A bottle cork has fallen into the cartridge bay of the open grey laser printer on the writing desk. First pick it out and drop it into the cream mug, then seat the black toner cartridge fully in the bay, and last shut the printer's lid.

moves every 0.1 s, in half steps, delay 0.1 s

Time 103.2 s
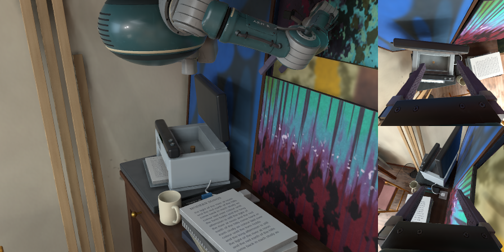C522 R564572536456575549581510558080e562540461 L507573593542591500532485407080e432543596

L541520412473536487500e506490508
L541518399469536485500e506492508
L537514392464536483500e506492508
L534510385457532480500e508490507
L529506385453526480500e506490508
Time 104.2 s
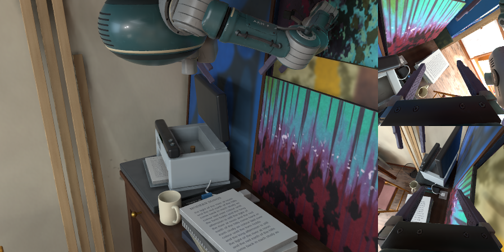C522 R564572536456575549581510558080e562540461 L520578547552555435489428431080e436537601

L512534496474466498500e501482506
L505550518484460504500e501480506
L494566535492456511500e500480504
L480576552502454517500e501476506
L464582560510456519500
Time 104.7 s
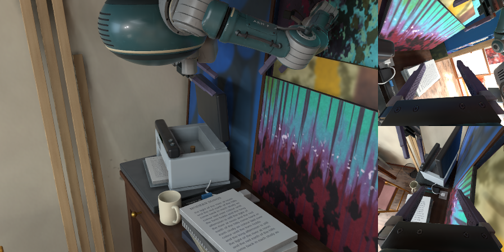C522 R564572536456575549581510558080e562540461 L521591550572548450514419444080e436532602

L450582568517460523500
L440578571520464525500
L434570567522470524500
L435560560521476523500
L439548551520480521500
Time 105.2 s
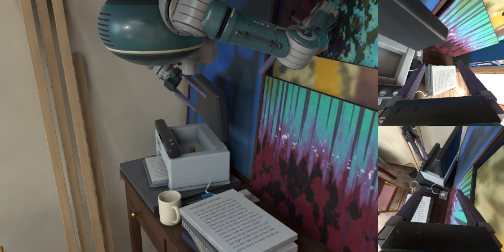C522 R564572536456575549581510558080e562540461 L507609566572567480545434440080e435528602

L447536542517484518500
L462522527511490512500
L481512515506496506500
L492504506504498503500
L498500501
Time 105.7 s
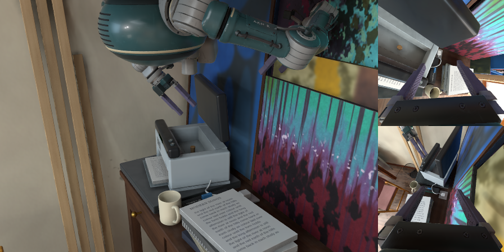C522 R564572536456575549581510558080e562540461 L499615573566575492556444439080e435527603

hold
hold
R500502500 L502504499
R500514500e500514500 L500514500e500514500
R500532500e500532500 L500532500e500530500
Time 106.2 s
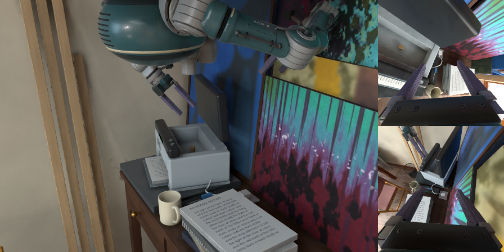C522 R564572536456575549581510558080e562541461 L499615573566575493556444439080e435528603

R500548500e500546500 L500546500e500546500
R500554500e500550500 L502554499e499554498
R500554500e499550498 L500554500e499554498
R500546500e500548500 L500546500e500546500
R500532500e501538502 L500532500e504530503
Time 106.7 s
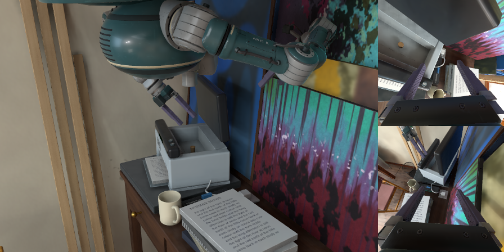C522 R564585536455575549581510558080e562553461 L499627573566575493556444439080e435540602

hold
hold
hold
hold
hold
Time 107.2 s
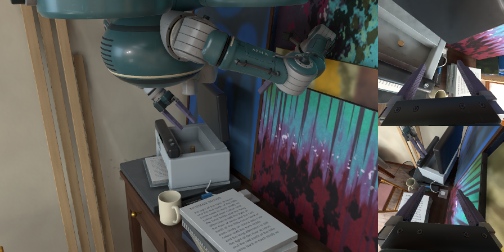C522 R564587536456575549581510558080e562555461 L499630573566575493556444439080e435542603

L499506507502500504466
L500512513506498506500
L502520524508496511500
L501526536513492516500
L500534547518492522500
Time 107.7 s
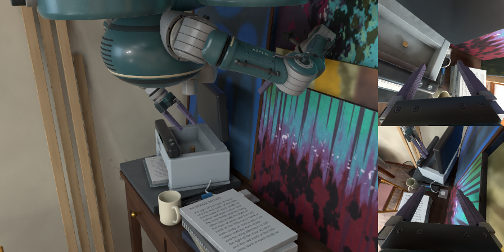C522 R564587536456575549581510558080e562555461 L499634578561579499562452437074e435544602

L501540552520490525500
L500544555521490527500
L500544555521490527500
L498542556521490527500
L500540555521490527500
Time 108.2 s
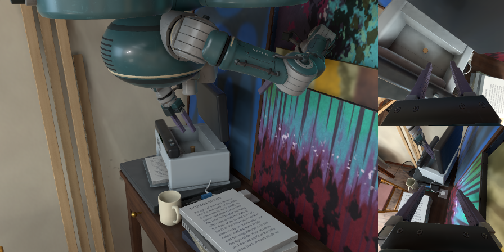C522 R564587536456575549581510558080e562555461 L499644591541589519575479437046e438554601

L499536548519492526500
L499530541516492521500
L498522530513494516500
L500514521507496510500
L500506509503498505500
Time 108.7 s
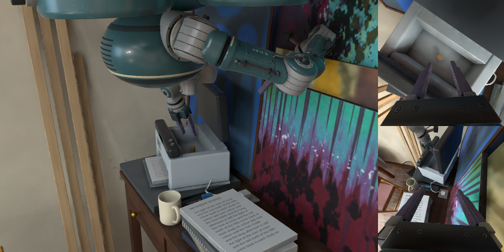C522 R564587536456575549581510558080e562555461 L499651601524592532580499440046e443563598

hold
L500500500
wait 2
L501510502
L505520504
L508534507
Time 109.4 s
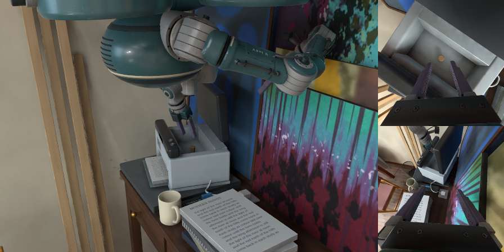C522 R564587536456575549581510558080e562555461 L500654601524592532580500440046e444565598

L510544510
L511550512
L511548512
L510544510
L506536508
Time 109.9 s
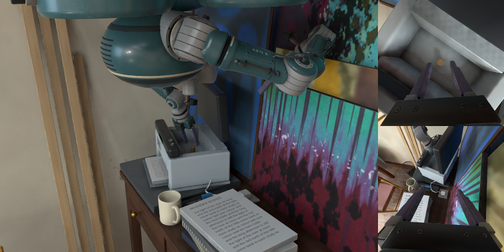C522 R564587536456575549581510558080e562555461 L502665604524592532580500440046e448572594

L504530507
L504524507502500499469
L505518504
L504512503
hold
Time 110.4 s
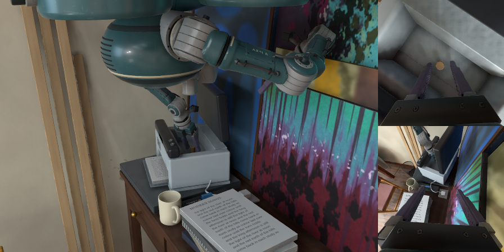C522 R564587536456575549581510558080e562555461 L503670605524591533580500440042e451576591

hold
hold
hold
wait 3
L499492498500500500490
L495482496
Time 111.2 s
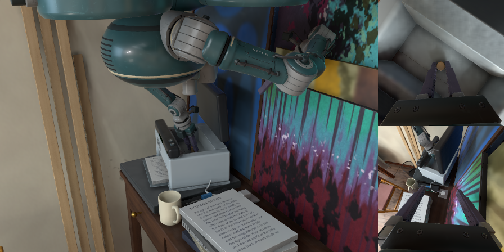C522 R564587536456575549581510558080e562555461 L503670605524591533580500440020e450575591

L493464490
L492450486
L494440472500502500500
L496438454500506500500
L499442435502510499500
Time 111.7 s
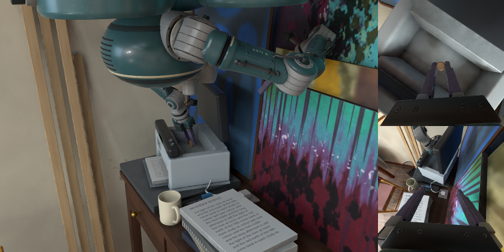C522 R564587536455575549581510558080e562555461 L502658600525591532579500439020e445569595

L503448417501514497500
L507458403503516496500
L511464397503520496500
L512476391504524495500
L513486389504526495500
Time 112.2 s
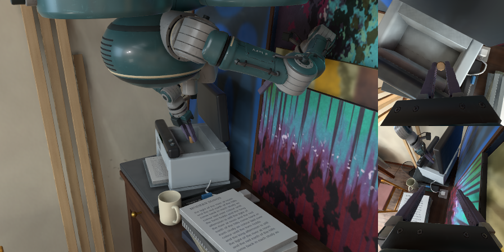C522 R564587536455575549581510558080e562555461 L503648579531590530570499429020e444573592

L504502389504524495500
L494516395503522496500
L475528402503518496500
L461536410503514496500
L448542412501510497500
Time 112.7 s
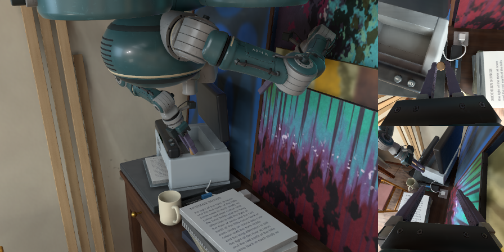C522 R564587536456575549581510558080e562555461 L499651551540587527555500417020e444584578

L443546415499508498500
L440546417500506500500
L440548421500506500500
L450548432500506500500
L460548447
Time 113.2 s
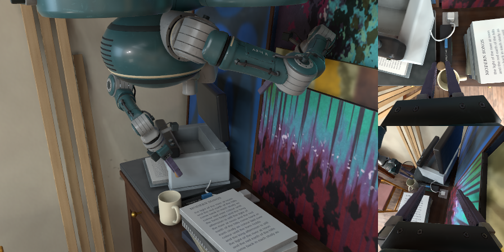C522 R564587536455575549581510558080e562555461 L485663531543587525550500414020e439588562

L475546466
L485542481500502500500
L494530492
L496520497
hold
